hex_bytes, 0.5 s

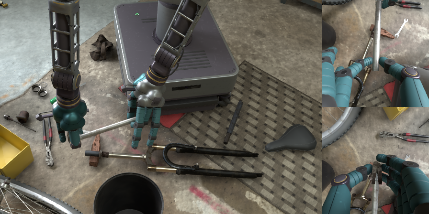R -282 1213 832, -6 100 -3, -36 1 93, 21, tips 0 -22 230, 37 15 231, 0 28 235, -37 22 234. L -37 1174 917, -34 93 -14, -37 1 93, 15, tips 0 25 231, 37 -130 230, 0 -18 234, -37 -124 232. Camera 1402, 5 76 65, 100 -7 0

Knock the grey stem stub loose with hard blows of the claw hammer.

7FD7FF8018058137EFD8580077881D80088981980087880F80088680D7FD7FD7FF8018007FEFF6800800800800800800800800800800800800
